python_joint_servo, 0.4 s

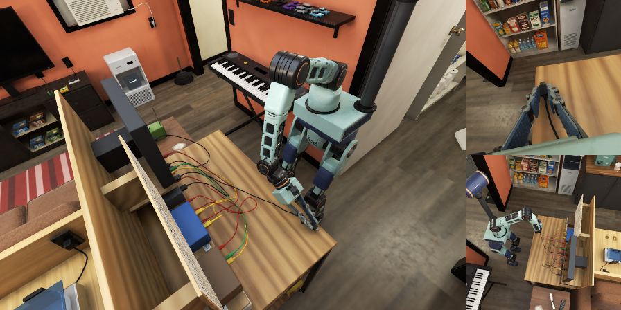R joints -13 57 -1 114 -93 -50 13, 404 297 32, -10 75 -65, 99 13 0, 19. Torso joints 429. Base. Camera 800 487 889, -32 -58 -74, -80 59 -11
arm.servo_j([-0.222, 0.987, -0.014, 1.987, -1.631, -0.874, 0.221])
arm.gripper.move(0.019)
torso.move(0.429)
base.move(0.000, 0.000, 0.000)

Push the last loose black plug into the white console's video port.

arm.servo_j([-0.195, 0.860, 0.012, 2.119, -1.412, -0.816, 0.210])
arm.gripper.move(0.000)
